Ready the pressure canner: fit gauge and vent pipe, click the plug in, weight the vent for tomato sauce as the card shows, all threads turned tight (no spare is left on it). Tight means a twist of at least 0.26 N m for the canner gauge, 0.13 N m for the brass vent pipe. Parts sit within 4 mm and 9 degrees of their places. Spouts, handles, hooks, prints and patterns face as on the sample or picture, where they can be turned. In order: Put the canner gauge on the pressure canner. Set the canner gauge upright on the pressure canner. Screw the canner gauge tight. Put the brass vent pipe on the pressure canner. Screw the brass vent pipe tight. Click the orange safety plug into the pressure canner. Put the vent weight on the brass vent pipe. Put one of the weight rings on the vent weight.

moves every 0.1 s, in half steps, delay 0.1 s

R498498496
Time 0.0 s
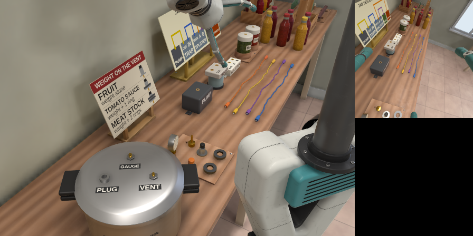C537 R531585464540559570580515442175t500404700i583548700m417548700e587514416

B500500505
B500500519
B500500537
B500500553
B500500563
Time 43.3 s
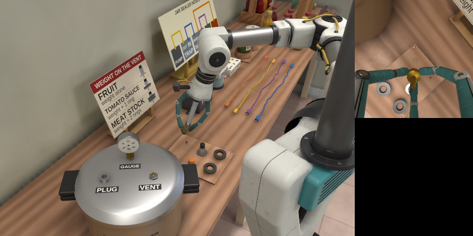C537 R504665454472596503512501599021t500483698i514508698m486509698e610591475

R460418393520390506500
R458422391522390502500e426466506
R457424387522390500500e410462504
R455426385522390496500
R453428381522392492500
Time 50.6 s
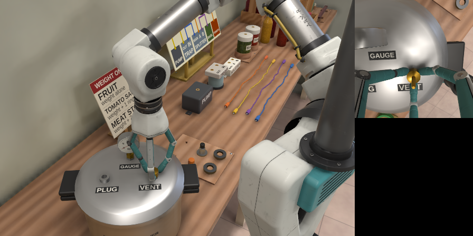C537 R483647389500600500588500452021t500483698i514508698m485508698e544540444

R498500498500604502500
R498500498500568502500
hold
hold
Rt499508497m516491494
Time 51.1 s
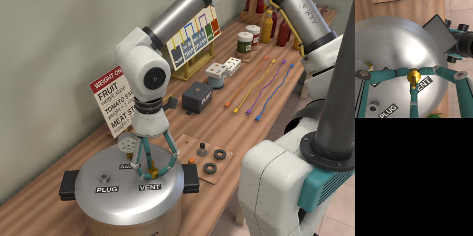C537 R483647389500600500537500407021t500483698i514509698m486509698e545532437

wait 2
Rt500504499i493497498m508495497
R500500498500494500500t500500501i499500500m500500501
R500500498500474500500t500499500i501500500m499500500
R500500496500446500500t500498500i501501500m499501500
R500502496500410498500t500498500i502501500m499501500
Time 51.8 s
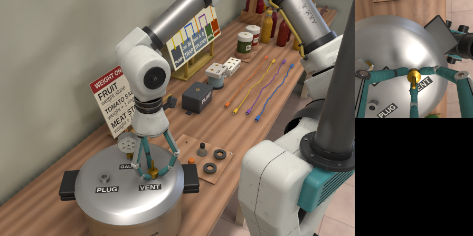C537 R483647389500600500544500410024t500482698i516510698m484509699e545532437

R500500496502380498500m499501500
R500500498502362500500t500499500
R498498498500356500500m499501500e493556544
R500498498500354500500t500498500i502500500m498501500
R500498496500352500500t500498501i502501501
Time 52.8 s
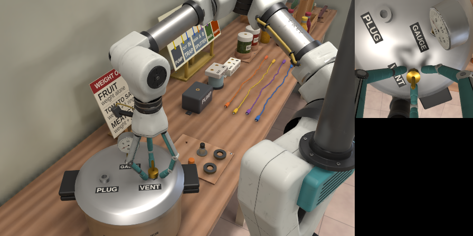C537 R483648389500600500576500565033t500477699i520512699m480512700e542553452

R500500496500352498500
R500498498500352498500e494542516
R500498496500352498500
R500498496500352500500
R500500498500352500500e498538514
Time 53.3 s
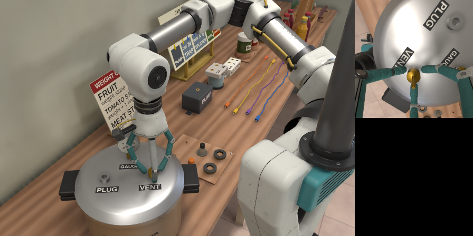C537 R483648389500600500471500596034t500477699i520512699m480512700e540563456

R500498498500352500500
R500498498500352500500
R500498496500352498500
R500500496502356498500
R498500496502372500500e496526506
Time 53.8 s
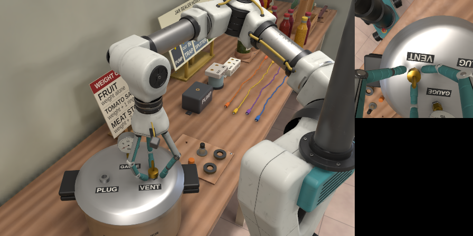C537 R483648389500600500405500532034t500477699i520512699m480512700e539571458

R498498496500396500500
R500498498500434500500
R500498498500466500500
hold
hold
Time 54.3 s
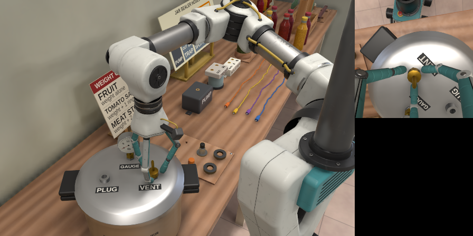C537 R483648389500600500406500465034t500477699i520512699m480512700e538575459

hold
R500498496t500502500i498499500m503498500
R502498494t500504500i496498500m505497500
R502496494500502498500t500504500i496498500
R500496496500506498500t500504500i496498500m503498499
R500498496500526500500t500502499i497498499m505497498
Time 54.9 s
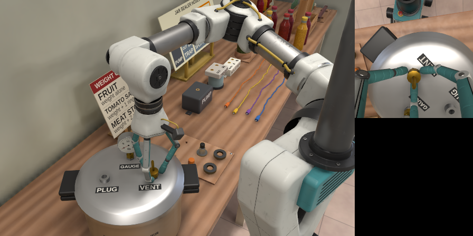C537 R484648389500600500407500464026t500481699i517510699m484510700e538575459

R500498498502552500500t500506498i492495497m510494496
R500498496502588500500t500508497i489494495m513492495
R500498496502618500500i489495496m512492496e506472496
R500498496500638500500t500506498
R500498498500646502500i489496497
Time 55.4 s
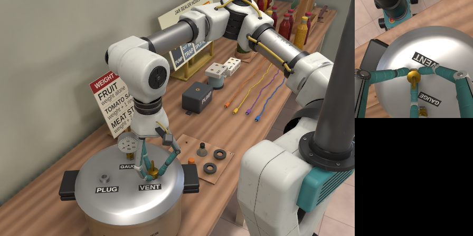C537 R483648389500600501400500506021t500484698i515508698m485509699e538572458

R500498498500648502500t500507498i487495496m513490495e514462496
R500498498500648502500t500509497i486494495m515489494
R502498498500648500500t500510497i484493494m516489493
R502498496500648500500
R502498498500648500500e510460488
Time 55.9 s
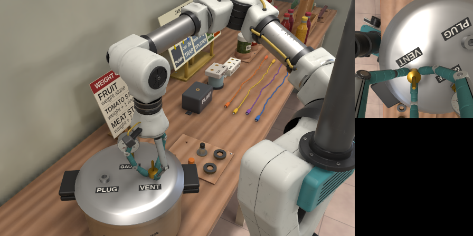C537 R483648389500600500446500584021t500484698i515508699m486509699e539564457

R500498496500648500500i483495494
R502498496502648500500
R502498496500648500500e512452482
R502498496502648500500
R502498496500648502500
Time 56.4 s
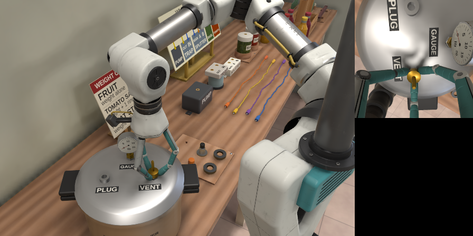C537 R483648389500600500546500589021t500484698i515507698m486509699e541556453

R502498496500648500500
R502498496500648500500i482495494m515488494e511450472
R500498496500648500500
R500498496502648500500
R500498494502648500500i484496495
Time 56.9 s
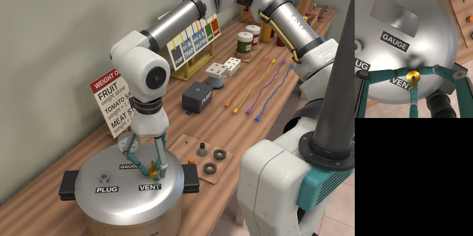C537 R483648389500600500600500503021t500483698i515507698m486508699e543545448

R500498496500646500500e509444456
R500498496500628502500
R500498496500604502500
R500498496500566500500i485495495m517490493
R498498496500534500500
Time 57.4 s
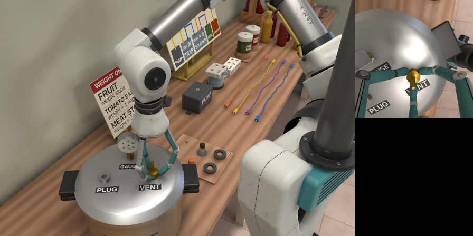C537 R484648389500600500551500414021t500483698i514508698m485507699e545534439

hold
hold
hold
Rt500508497i489496496m513493495
R500498496500496500500t500503499i496499499m504497499
R500498496500474500500t500499500i501500500m499500500
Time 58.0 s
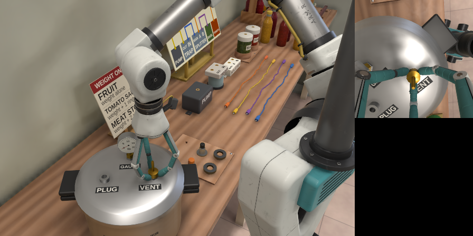C537 R484648389500600500538500407021t500483698i514508698m485508699e545532438

R500498496500448500500t500499500i501501500m499501500
R498498496500410500500t500499500i501501500m499501500
R498498496500382498500t500498500i502501500m498501500
R498498496502362498500t500498500i502501500m498501500e491556544
R500498498502354500500
